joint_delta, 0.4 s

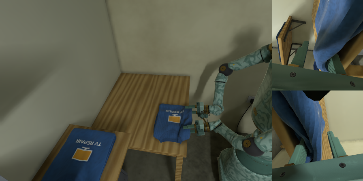R joints 59 15 -125 76 0 -96 74, 531 -114 47, 98 -1 -18, 18 -1 98, 43. L joints 36 8 -84 64 -24 -89 48, 537 79 50, 97 20 -16, -16 0 -99, 39. Torso joints 409. Base. Camera 571 818 1042, 27 -72 -64, -96 -25 -12

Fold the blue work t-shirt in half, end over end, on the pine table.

R488492498475491509507481 L497490497474490509515484 B500500500
